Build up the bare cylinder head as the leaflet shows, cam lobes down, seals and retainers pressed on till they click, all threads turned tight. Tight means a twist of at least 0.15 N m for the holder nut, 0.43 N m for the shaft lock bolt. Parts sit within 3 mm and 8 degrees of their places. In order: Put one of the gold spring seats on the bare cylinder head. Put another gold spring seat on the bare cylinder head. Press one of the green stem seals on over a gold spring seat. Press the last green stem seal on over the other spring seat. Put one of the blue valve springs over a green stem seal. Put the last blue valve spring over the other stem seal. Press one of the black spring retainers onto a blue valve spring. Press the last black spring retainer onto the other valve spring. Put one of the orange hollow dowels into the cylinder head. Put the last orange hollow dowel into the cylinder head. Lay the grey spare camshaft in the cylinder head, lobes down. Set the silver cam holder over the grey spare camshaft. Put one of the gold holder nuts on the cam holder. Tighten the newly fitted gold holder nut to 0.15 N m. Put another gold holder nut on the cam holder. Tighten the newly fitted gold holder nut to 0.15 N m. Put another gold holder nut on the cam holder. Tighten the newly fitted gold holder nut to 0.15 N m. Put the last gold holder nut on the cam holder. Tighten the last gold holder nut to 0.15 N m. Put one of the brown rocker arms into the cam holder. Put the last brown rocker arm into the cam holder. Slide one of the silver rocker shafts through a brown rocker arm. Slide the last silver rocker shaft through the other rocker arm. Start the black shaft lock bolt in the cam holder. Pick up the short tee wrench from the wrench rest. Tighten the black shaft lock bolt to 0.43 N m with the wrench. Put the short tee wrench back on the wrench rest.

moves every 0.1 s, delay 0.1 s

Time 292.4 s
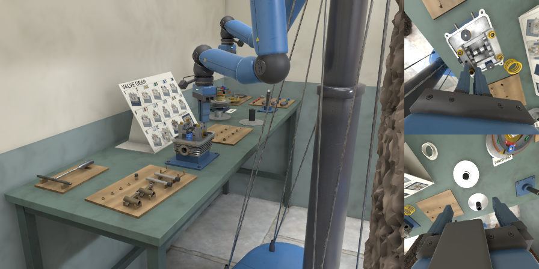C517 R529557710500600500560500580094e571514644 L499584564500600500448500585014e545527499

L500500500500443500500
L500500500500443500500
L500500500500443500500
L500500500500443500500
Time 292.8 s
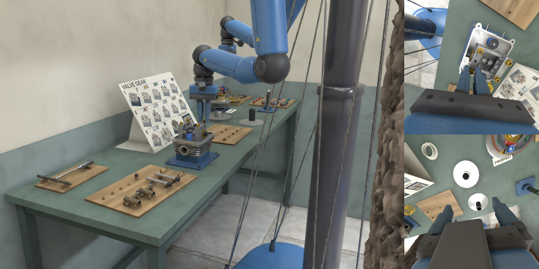C517 R529557710500600500560500580094e571514644 L498584564500600500401500515014e545527499

L501500500500444500500
L501500500500444500500
L500499500500443500500
L500499500500443500500
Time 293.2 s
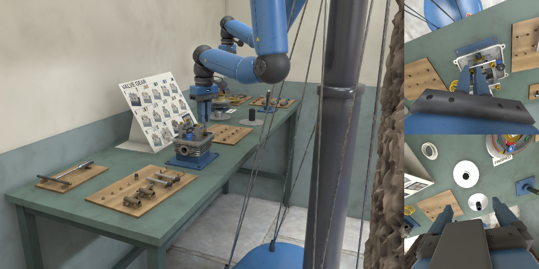C517 R529557710500600500560500580094e571514644 L499584564500600500425500434014e545527499

L500500500500443500500
L500500500500443500500
L500500500500443500500
L500500500500443500500
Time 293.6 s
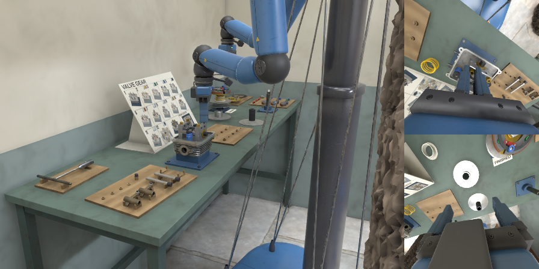C517 R529557710500600500560500580094e571514644 L499584564500600500503500400014e545527499

L500500500500443500500
L500499500500443500500
L500499499500443500500
L500500500500444500500
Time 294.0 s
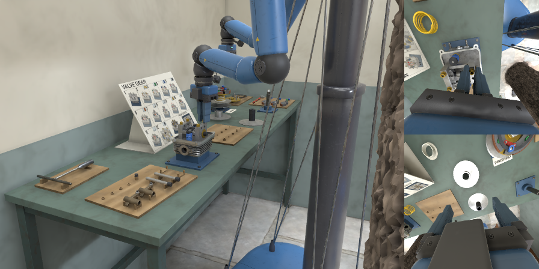C517 R529557710500600500560500580094e571514644 L499584564500600500578500438014e545527500

L500500500500456500500
L500500500500479500500
hold
hold
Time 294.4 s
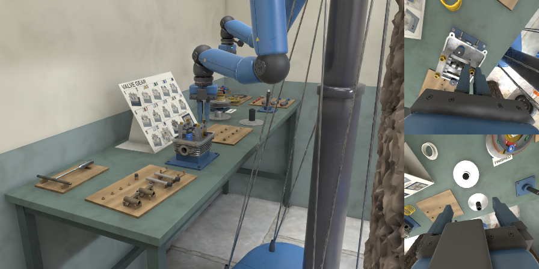C517 R529557710500600500560500580094e571514644 L498584564500600500599500484014e545527500

hold
L501500500500500500486
hold
L500499500
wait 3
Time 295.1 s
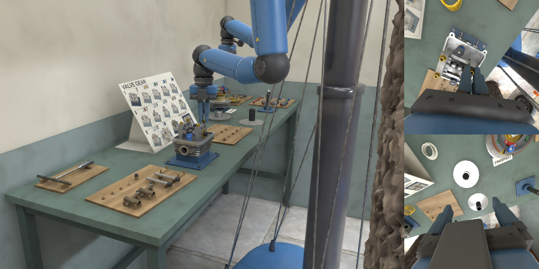C517 R529557710500600500560500580094e571514644 L499584564500600500599500484009e545527500

L500500500500514500500
L500500500500537500500
L500500500500551500500
L500500500500555500500
